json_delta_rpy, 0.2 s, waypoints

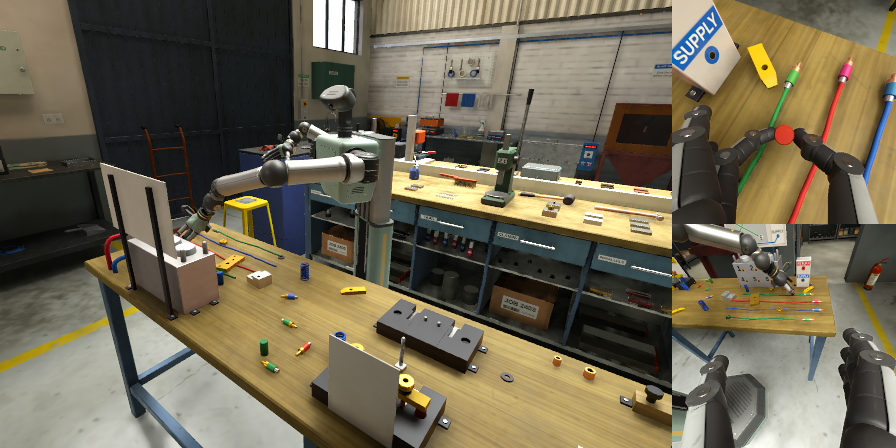R 257 -459 303, 66 58 -48, 66 -76 -2, 126, tips 0 -75 145, 23 74 147, 0 74 147, -23 74 147. L 741 -105 54, 51 -35 -79, -61 -79 -5, 16, tips 0 18 144, 23 -85 142, 0 -16 146, -23 -85 142. Base. Camera 699 1410 655, -37 -86 -35, -92 39 2

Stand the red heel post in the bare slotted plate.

{"right": {"position": {"x": -0.3, "y": 0.0, "z": 0.1}, "rotation": {"roll": -0.1, "pitch": -0.1, "yaw": 0.0}}, "left": {"position": {"x": -0.6, "y": 3.8, "z": 49.5}, "rotation": {"roll": 0.1, "pitch": 0.0, "yaw": 0.5}, "grip": 0.01, "thumb": {"thumb_x": 0.0, "thumb_y": -11.8, "thumb_z": -4.6}, "index": {"index_x": 0.0, "index_y": 2.2, "index_z": 0.6}, "middle": {"middle_x": 0.0, "middle_y": 17.7, "middle_z": -7.5}, "ring": {"ring_x": 0.0, "ring_y": 2.2, "ring_z": 0.6}}, "base": {"forward": -0.2, "left": -0.1, "turn_left": 0.0}}
